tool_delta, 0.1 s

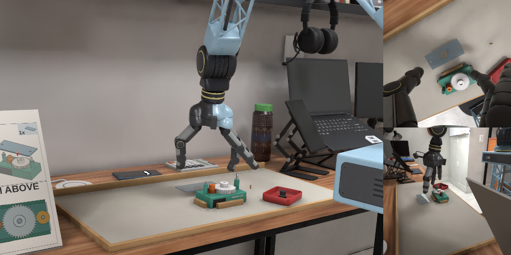R 54 311 1313, -3 98 19, 100 1 10, 113, tips 0 -69 176, 30 125 157, 0 68 178, -30 125 157. Base. Camera 422, 1 16 99, 100 -5 0

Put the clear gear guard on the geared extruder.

R513498512505506473521t500487500i500500500m500511500r500499500 B500500500
